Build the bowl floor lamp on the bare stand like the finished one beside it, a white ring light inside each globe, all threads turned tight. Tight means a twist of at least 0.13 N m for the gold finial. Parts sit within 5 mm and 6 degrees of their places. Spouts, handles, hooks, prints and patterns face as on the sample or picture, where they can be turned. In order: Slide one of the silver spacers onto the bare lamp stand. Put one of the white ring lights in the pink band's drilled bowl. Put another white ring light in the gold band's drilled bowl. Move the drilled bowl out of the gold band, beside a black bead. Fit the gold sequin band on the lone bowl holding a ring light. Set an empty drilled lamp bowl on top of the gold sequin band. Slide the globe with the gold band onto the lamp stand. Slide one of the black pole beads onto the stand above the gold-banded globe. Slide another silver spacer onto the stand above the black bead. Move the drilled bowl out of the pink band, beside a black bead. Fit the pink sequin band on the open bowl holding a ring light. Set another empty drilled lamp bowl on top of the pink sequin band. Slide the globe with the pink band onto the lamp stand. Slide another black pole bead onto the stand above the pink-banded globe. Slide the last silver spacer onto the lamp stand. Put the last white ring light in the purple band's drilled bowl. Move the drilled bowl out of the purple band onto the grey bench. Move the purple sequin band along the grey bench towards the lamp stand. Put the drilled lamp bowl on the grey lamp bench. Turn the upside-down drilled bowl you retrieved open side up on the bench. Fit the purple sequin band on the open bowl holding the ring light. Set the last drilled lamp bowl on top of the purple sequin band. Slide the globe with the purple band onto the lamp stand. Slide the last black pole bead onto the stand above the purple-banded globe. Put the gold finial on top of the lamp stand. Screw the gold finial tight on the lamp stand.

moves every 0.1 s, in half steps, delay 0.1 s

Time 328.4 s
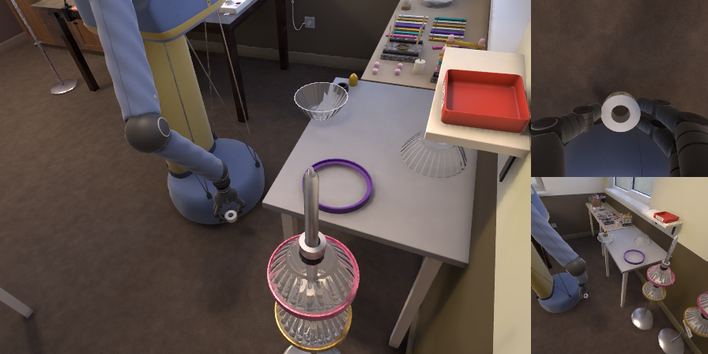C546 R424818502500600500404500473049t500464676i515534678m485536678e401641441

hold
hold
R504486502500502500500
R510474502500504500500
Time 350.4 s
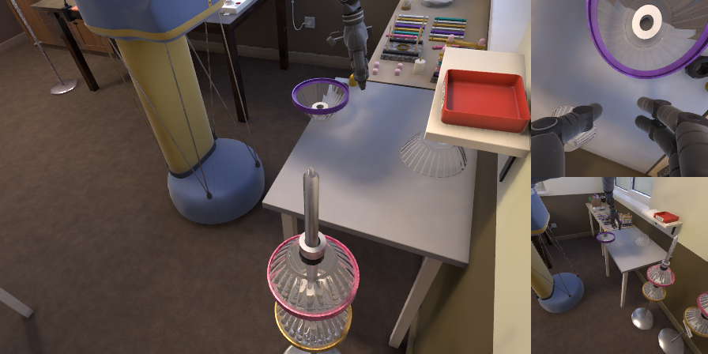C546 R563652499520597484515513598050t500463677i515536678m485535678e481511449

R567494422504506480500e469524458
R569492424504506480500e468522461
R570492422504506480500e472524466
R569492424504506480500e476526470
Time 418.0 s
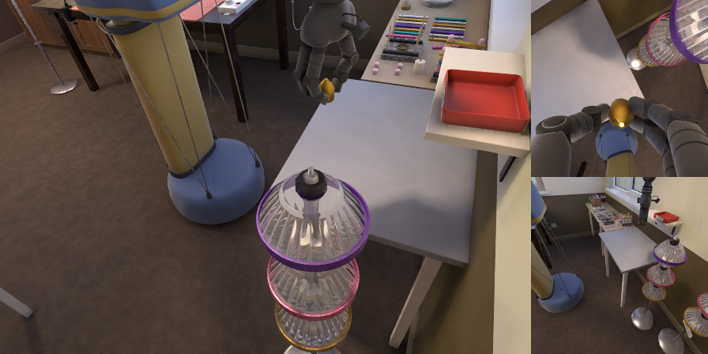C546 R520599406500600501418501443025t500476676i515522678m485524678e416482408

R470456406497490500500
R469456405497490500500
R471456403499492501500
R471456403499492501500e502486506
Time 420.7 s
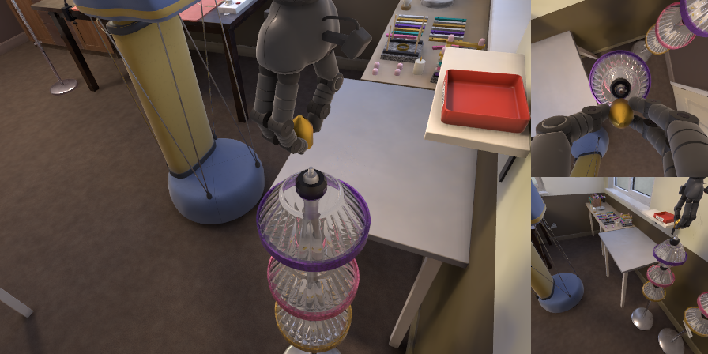C546 R505577346499600500428500430025t500476676i515522678m485524678e415475411

R515538487
R507532493
R499522501
R497512505
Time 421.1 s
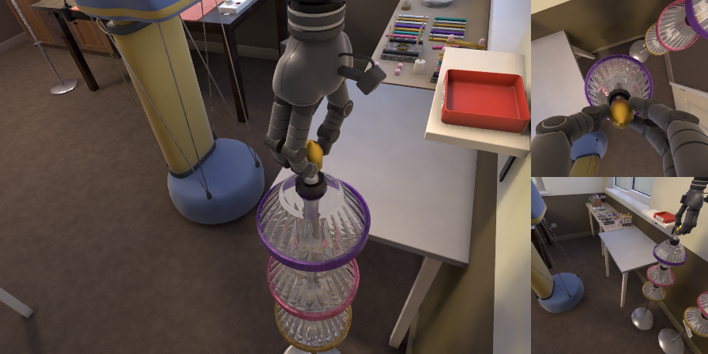C546 R508586343498600500428498430025t500476676i515522678m485524678e422481411

R497510505
R498512504t500518493
R498512504
hold
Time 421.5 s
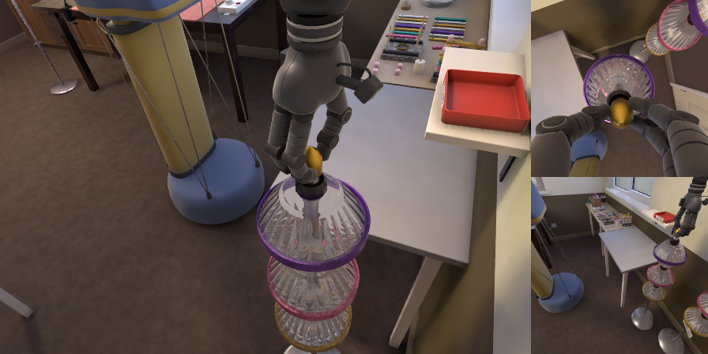C546 R508589343498600500429498430025t500476676i515522678m485524678e422482410

hold
hold
R497500503
R497504503
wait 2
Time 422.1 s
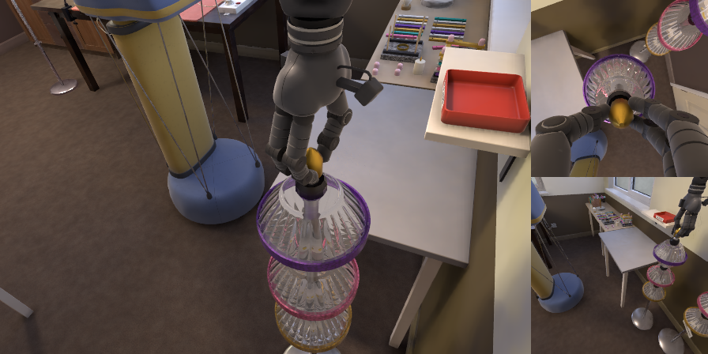C546 R508589343498600500428498430025t500476676i515522678m485524678e422483410

R497504503500522500500
R497504503500548500500
R497504503500576500500
R494504502500596500500
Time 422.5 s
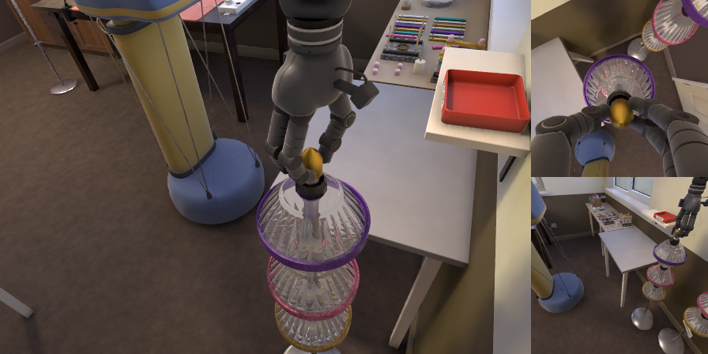C546 R508589343498600500418498443025t500476676i515522678m485524678e422484410

R494504502501604501500e517532498
R496504504501606501500
R495504507500606500500
R495504507500604500500
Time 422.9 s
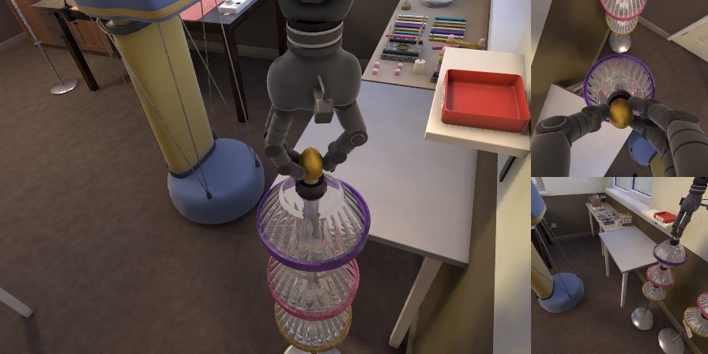C546 R507589342498600501401498511025t500476676i515522678m485524678e422488409

R494504505501602499500
R495504507501600499500e506524495
R494504508501600501500e507516499
R497504508501596501500e506514500
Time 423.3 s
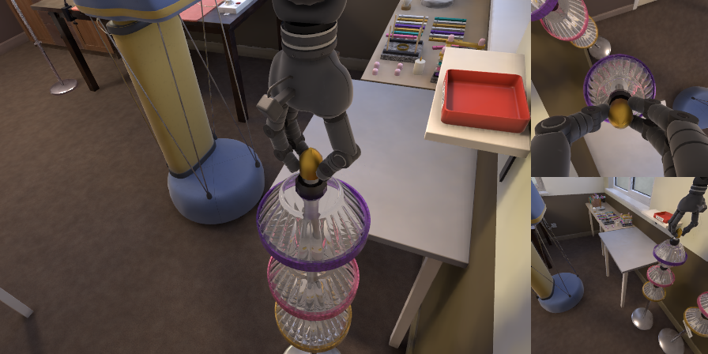C546 R507589342500600502435499576025t500475676i515521678m485524678e419492407

R498504510501594499500e502516496
R498504510501594499500e500514497
R497504508501594499500e502516496
R499504508500594500500e507520496
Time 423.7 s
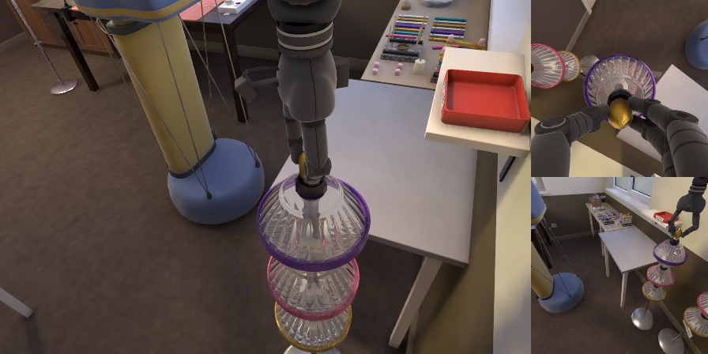C546 R506589343502600502499498600025t500475676i515521678m485523678e416493406

R499504508503594500500e504518499
R499504508501594499500
R499502508501594499500e506514498
R501502507501596499500e508508501
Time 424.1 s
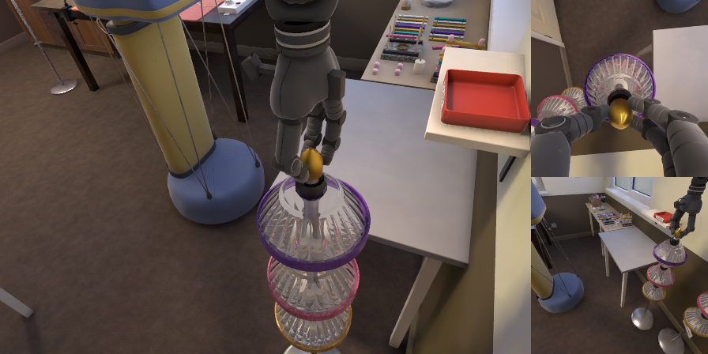C546 R506589343502600500562498578025t500475676i515521678m485523678e414494405

R502502509501594499500
R502502509500594500500e511514501
R502502506501596499500e513508502
R502502506501598499500e514506504
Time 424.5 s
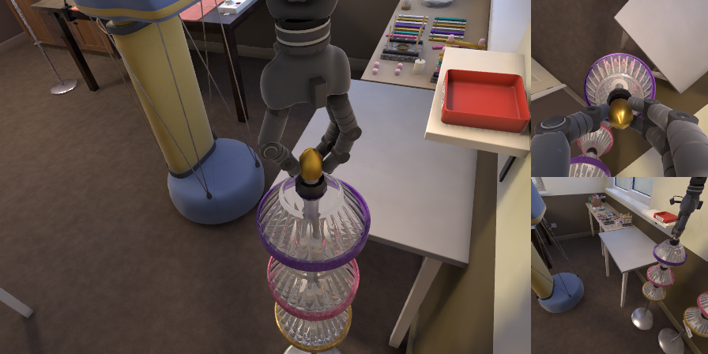C546 R506589343502600499598499521025t500475676i515521678m485523678e414495404

R502502506500598497500e517508501
R502502506499598499500e518506503
R502502506500598500500e521506506
R503502503501598499500e521508506
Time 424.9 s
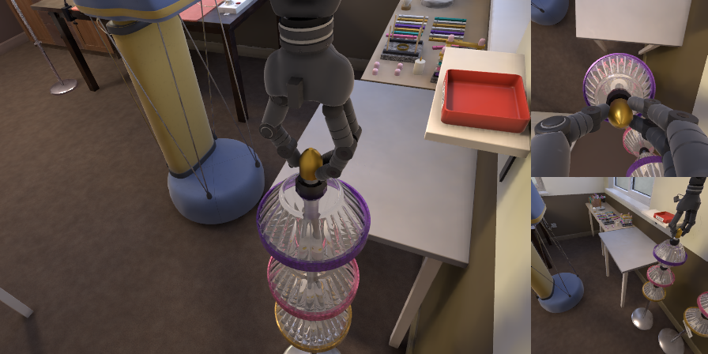C546 R507589344501600498587498451025t500475676i515521678m485524678e415494405

R503502503500598497500e520504504
R501502504499598499500e522506504
R500502503499592499500e522504504
R500502503500576500500
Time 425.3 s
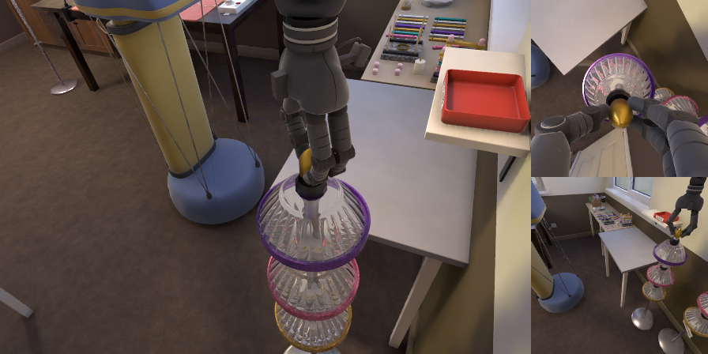C546 R507589344499600498534498406025t500475676i515521678m485524678e417493406

R500502503500554500500e517504507
R500502503499526499500
hold
hold
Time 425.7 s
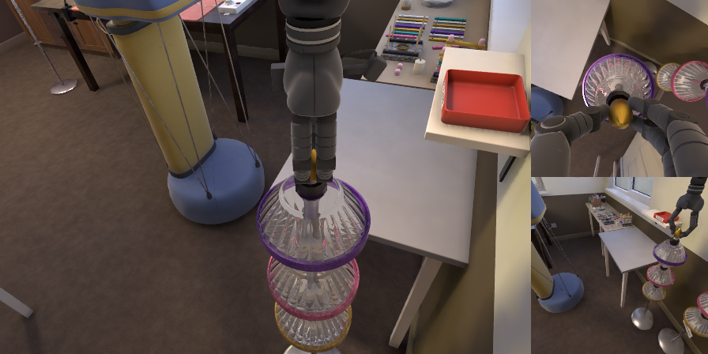C546 R507589343499600498494498400025t500475676i515521678m485524678e418492406

Rt500516495i500488496m500486495
Rt500507498i500495498m500494498
Rt500499500i500501500m500501500
Rt500498500i500502500m500502500
Rt500497500i500503500m500503500
Rt500496500i500504500m500504500
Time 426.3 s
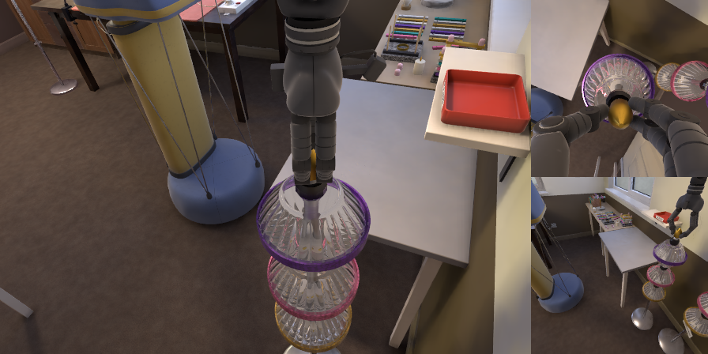C546 R507589343499600498494498400029t500473676i515523678m485526678e418492406

Rt500495500i500507500m500505500
hold
Rt500498500m500502500
hold
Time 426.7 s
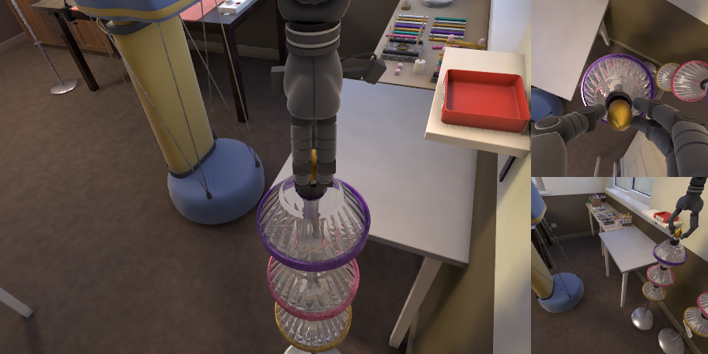C546 R507590343499600498494498400039t500468676i515529678m485530678e418492406

hold
R498496504500484500500e521498506
R498496504500460500500e521486508
R500494506500430500500
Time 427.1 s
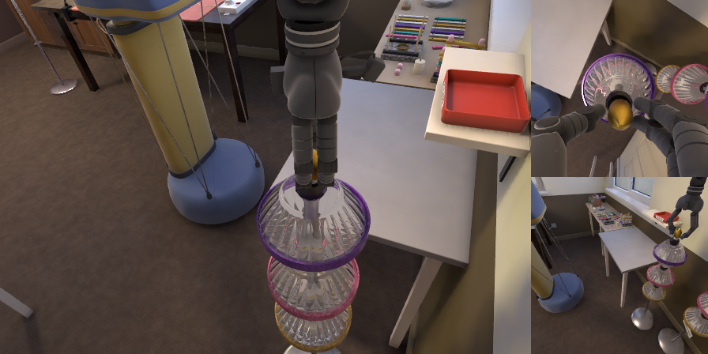C546 R507590343499600498502498400040t500468676i515530678m485530678e418491406

R498494507499408501500
R495496507499402501500e508486506
R496496504500410500500e509486508
R497496503500410500500
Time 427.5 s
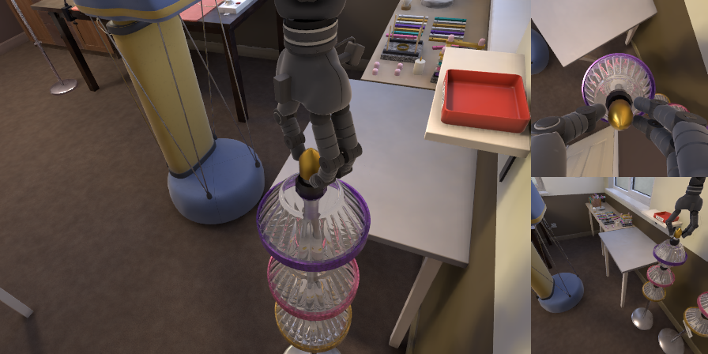C546 R507590344500600498562498421040t500468676i515530678m485530678e417486408

R497496503500406500500
R498494504500402500500
R496496504500400500500
R497496503499398501500
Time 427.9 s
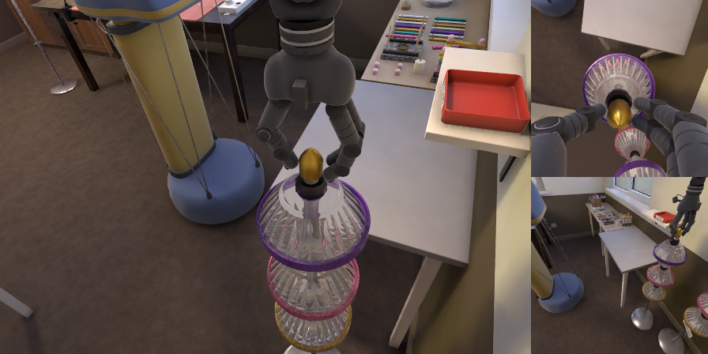C546 R507590344501600499598498480040t500468676i515530678m485530678e416482409

R497494503499394501500e525484513
R500496503499394501500
R499496501500398500500
R499496501500404500500
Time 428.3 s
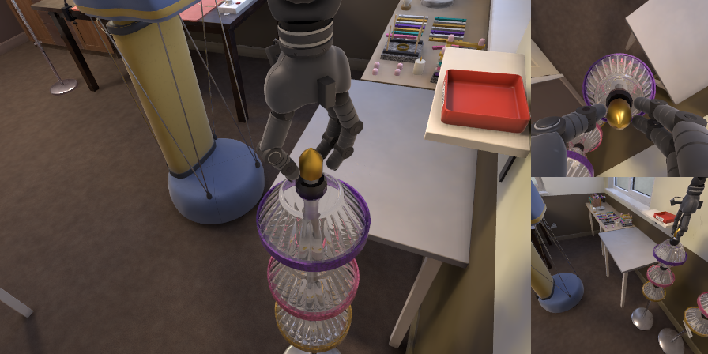C546 R507590343502600500584499554040t500468676i515530678m485530678e418477411

R497496503499408501500
R500496503499408501500
R500496503499406501500
R500496503499404501500
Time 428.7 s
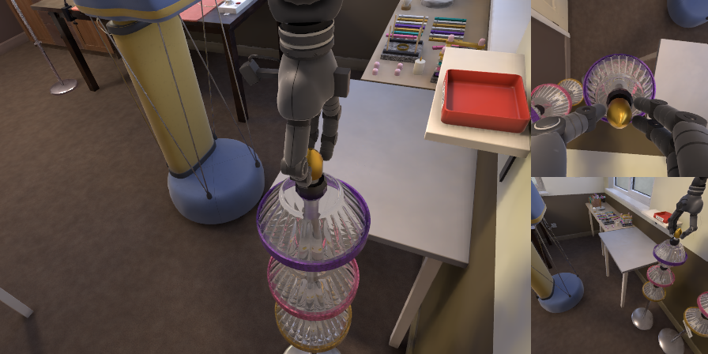C546 R507590343501600501531499595040t500468676i515530678m485530678e420475412

R500496503499402501500
R500496503499402501500
R498496504500402500500
R500496506500402500500
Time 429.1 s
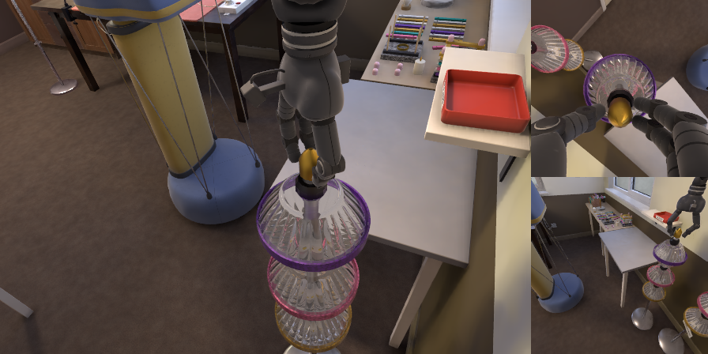C546 R507589343500600501460499592040t500468676i515530678m485530678e422475413

R500496506497404500500
R501496504497404500500
R498494504500404500500
R500496506500402500500
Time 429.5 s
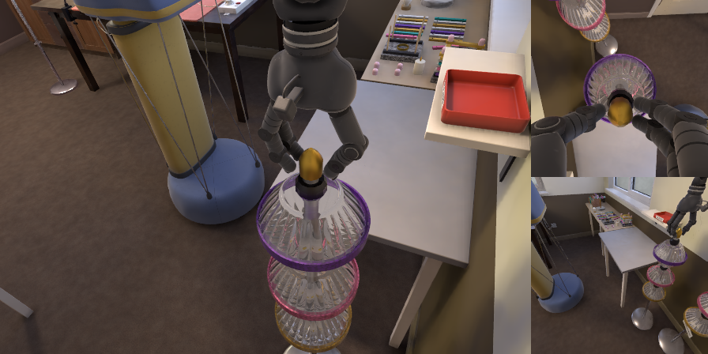C546 R507589343500600500410500543040t500468676i515530678m485530678e421475413

R500496506499402501500
R500496506499402501500
R500496506500404500500
R497496505500410500500e506520495
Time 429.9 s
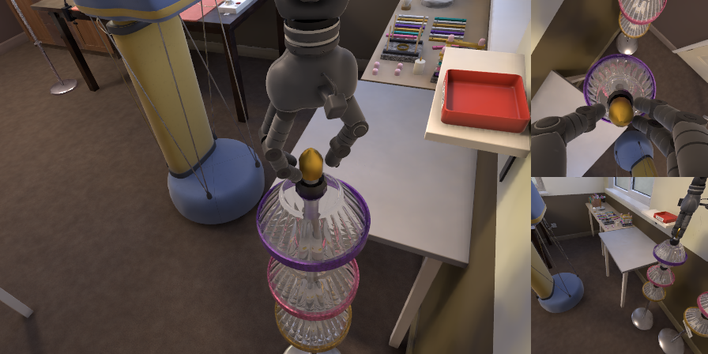C546 R507589343499600500404499473040t500468676i515530678m485530678e422475413

R497496505499426499500e505524490
R498496504500448500500e507528493
R498496504500474500500
hold
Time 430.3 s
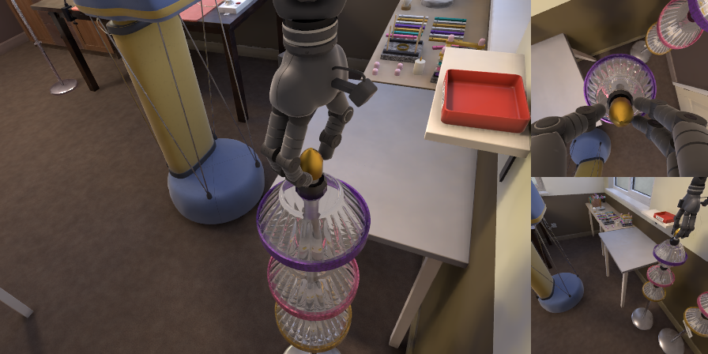C546 R507589344500600500428500431040t500468676i515530678m485530678e420477412

hold
Rt500504500i500496500m500495500
hold
Rt500504500i500496500m500495500
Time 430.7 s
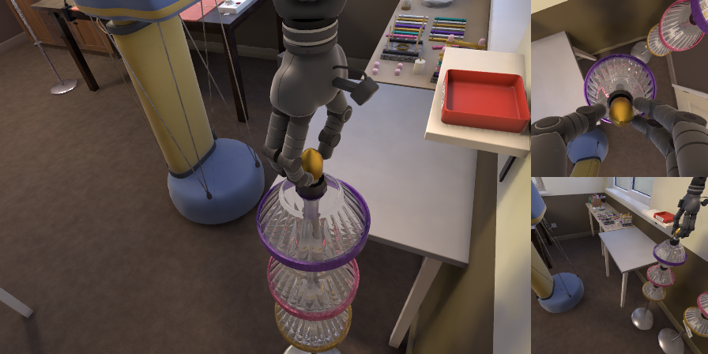C546 R507589344500600500428500430037t500470676i515529678m485529678e420477411

Rt500504500i500496500m500495500
Rt500504500i500496500m500495500
Rt500504500i500496500m500495500
Rt500501500i500499500m500499500
Rt500505498i500497498m500496498
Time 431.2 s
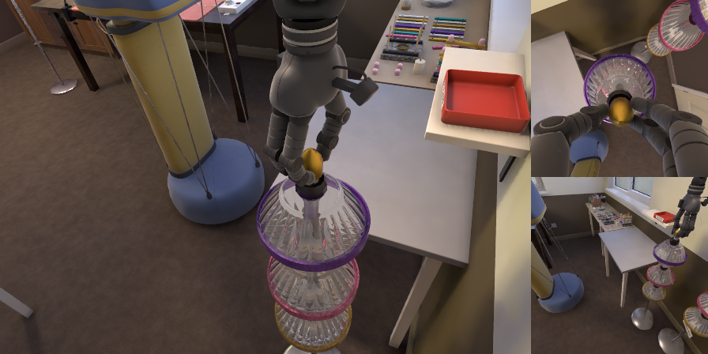C546 R507589344500600500428500430029t500474677i515525678m485524679e420477411

Rt500509497i500493498m500493497
Rt500510497m500492497
R498496504500508500500i500492498m500491497
R498496504500528500500i500492498
R500496503500554500500t500509497
R500496503500582500500
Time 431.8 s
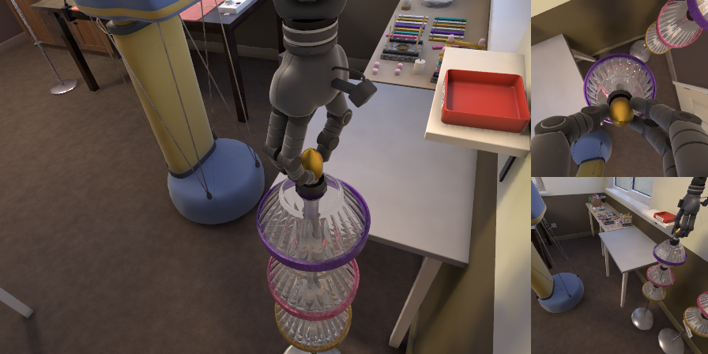C546 R507589344500600500422500437026t500475676i515524678m485524678e420478411

R500496503500600500500
R498496504501608499500
R497496503500608497500
R497496503500604500500
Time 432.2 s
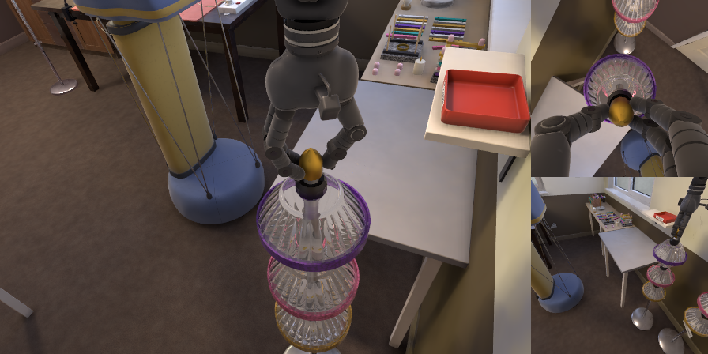C546 R507589343500600500400500500026t500475676i515524678m485523678e419484409

R497496503500602500500
R498496504500602500500e517528498
R497498505500602500500
R497496505500602500500
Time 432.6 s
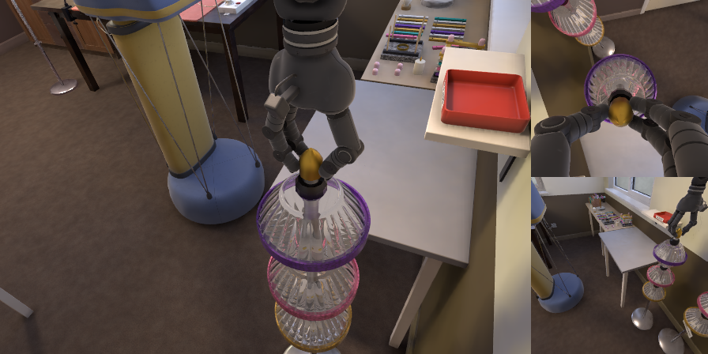C546 R507589343500600500428500569026t500475676i515524678m485523678e418489407

R497496505501602499500
R497498505501600499500e516520500
R497496505500598500500e517510504
R497496505500598500500e517508504
